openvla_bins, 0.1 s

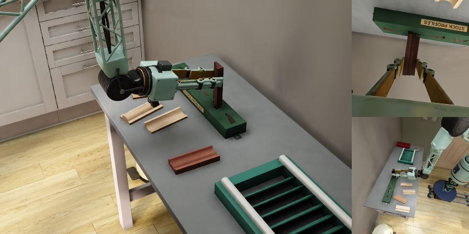R 117 -128 1510, 87 -8 50, -46 -53 72, 44. Camera 968, -2 -80 -60

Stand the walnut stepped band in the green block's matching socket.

128 130 129 128 128 128 48
